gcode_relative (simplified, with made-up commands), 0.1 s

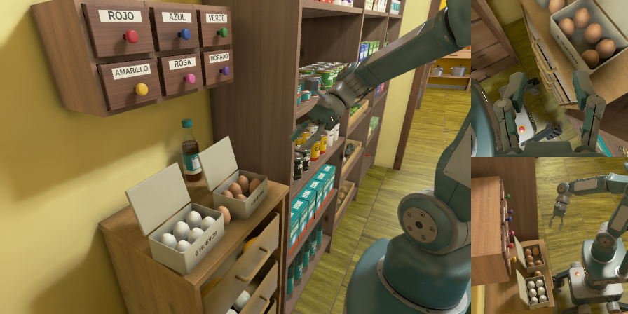R 322 0 183, 33 70 -63, 92 -39 4, 43. Camera 61 567 429, 58 -70 -42, -78 -62 -4

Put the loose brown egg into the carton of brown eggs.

G91 G1 X10.9 Y21.2 Z-5.4 A-2.9 B1.9 C1.7 S42.8
